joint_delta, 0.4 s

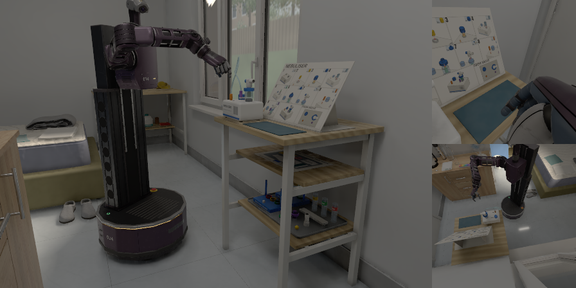R joints 105 38 -98 103 67 -57 97, 579 -32 997, 10 49 -86, 98 -21 0, 27, tips 13 12 105, 12 66 106, 5 37 62, -8 34 55, -18 33 50. Torso joints 569. Base. Camera 1207 -1186 1024, -49 84 -25, 86 50 -1

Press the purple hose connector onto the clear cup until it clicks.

done
